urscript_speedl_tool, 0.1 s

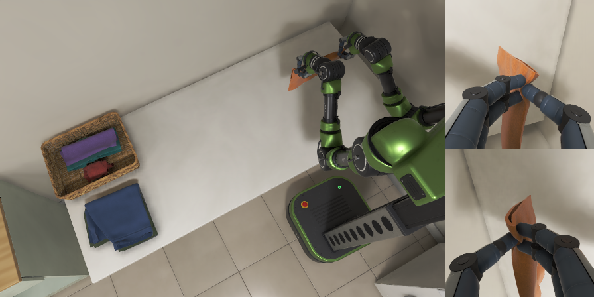R 500 1202 926, -15 93 34, 37 37 -85, 0, tips 0 -10 144, 12 4 146, -12 3 146. L 306 1203 835, -17 93 33, -42 -37 83, 0, tips 0 11 144, 12 -1 145, -12 -2 146. Base. Camera 1560, -3 93 36, 100 3 0

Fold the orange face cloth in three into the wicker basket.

speedl(in_tool([0.000, 0.000, 0.000, 0.00, 0.00, 0.00]), a=5) # right
rq_move(255) # right
set_thumb([0.000, 0.000, 0.000]) # right
set_index([0.000, 0.000, 0.000]) # right
set_middle([0.000, 0.000, 0.000]) # right
speedl(in_tool([0.000, 0.000, 0.000, 0.00, 0.00, 0.00]), a=5) # left
rq_move(254) # left
set_thumb([0.000, 0.000, 0.000]) # left
set_index([0.000, 0.000, 0.000]) # left
set_middle([0.000, 0.000, 0.000]) # left
set_base([0.037, 0.252, -0.01])
